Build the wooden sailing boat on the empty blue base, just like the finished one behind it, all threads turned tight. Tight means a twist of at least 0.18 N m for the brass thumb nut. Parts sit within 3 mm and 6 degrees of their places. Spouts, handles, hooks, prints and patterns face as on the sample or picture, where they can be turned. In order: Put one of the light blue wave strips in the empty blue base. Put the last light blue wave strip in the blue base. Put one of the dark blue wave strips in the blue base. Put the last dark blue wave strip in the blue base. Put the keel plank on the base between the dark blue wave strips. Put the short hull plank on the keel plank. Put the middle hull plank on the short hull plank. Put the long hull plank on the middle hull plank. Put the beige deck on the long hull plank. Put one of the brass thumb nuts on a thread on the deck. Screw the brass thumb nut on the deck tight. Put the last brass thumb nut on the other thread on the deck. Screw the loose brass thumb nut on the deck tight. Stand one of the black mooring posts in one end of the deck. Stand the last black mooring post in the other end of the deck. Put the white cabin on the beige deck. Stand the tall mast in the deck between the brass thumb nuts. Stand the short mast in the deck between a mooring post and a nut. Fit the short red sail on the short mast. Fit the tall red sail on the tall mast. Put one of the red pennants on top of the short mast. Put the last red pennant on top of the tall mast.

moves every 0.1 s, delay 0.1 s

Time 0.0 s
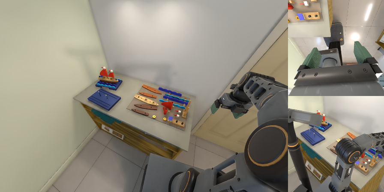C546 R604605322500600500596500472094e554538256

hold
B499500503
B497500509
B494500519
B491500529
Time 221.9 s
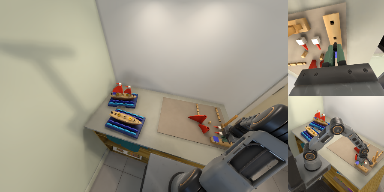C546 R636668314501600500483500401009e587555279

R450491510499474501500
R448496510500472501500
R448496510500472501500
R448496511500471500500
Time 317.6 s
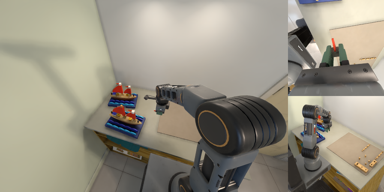C546 R521633346501600501524499597018e541543275

R449486508
R449486508
R449485508500501500500
R449485508500503500500
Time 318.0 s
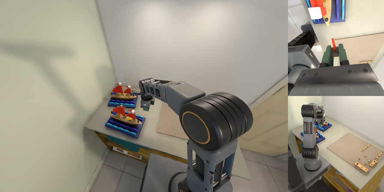C546 R499627349501600501525499597018e533545279

R449486507500503501500
R449486507500503501500
R449486508500504501500
R449488508500505500500
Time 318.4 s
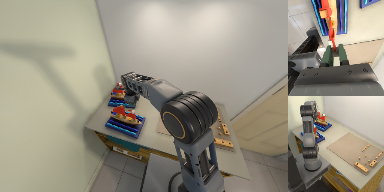C546 R476620353500600500530499595018e523551285

R453494507500505500500
R467508504
R483520502500501501500
R495516501
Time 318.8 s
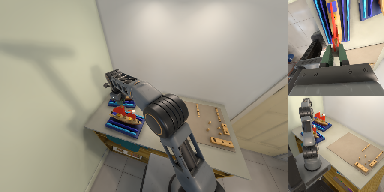C546 R462622354501600500534500594018e515558289

hold
R501500500
R501500500
hold
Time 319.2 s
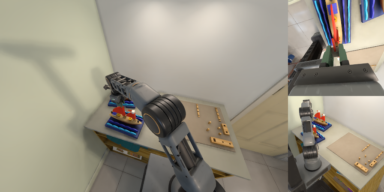C546 R461624355500600500535500594018e514559290

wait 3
R500503500501500501500
R501506500501500502500
R501507500
R501507500
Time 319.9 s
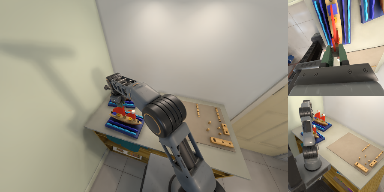C546 R462626355498600501535500594018e514559290

R500505500
hold
hold
hold
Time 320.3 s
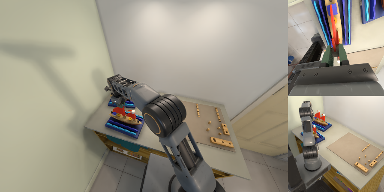C546 R461628355498600501535500594018e514559290

R501503500
R501506500
R500507500
R500506500
R500504500
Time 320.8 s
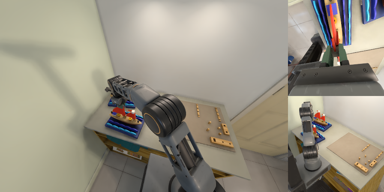C546 R462630355498600501535500594018e514560290

hold
hold
R500501500500500500511
hold
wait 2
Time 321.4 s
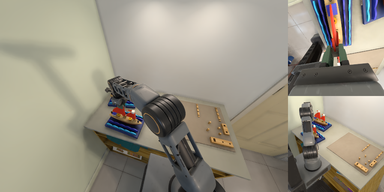C546 R461631355498600501535499594018e514560290

hold
R501500500
hold
hold
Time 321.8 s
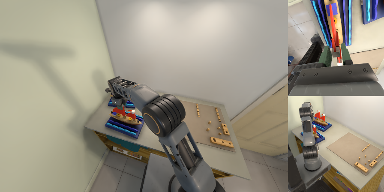C546 R462631355498600501535500594029e514560290

hold
R500486500
R503473499500500500540
R516468493500500500540
R530470487500499500540
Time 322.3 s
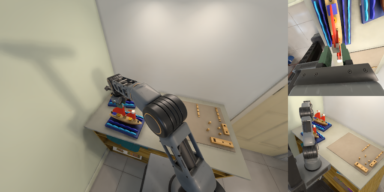C546 R463624354498600501534499594029e517556288

R541475483500499500540
R546482481500499500540
R548486480500499500540
R548486480500500500537
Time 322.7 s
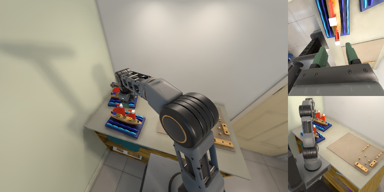C546 R481614347498600502533499594061e530545276

R548486480
R545489481499501499500
R532503486
R517515493500501499500
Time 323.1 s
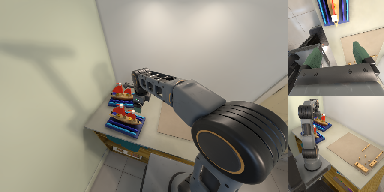C546 R500609338498600502534499594094e540540264

R507514498
hold
hold
hold
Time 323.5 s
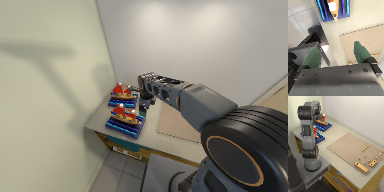C546 R503613337498600502535499594094e540540264

hold
hold
hold
hold
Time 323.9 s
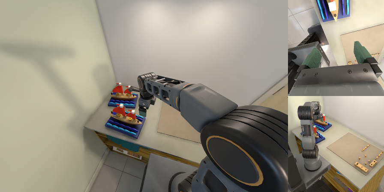C546 R503613337498600502535499594094e540540264

hold
hold
hold
hold
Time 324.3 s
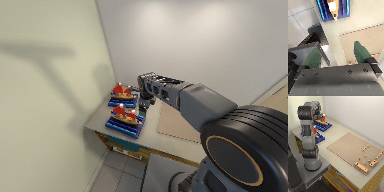C546 R503613337498600502535499594094e540540264

done
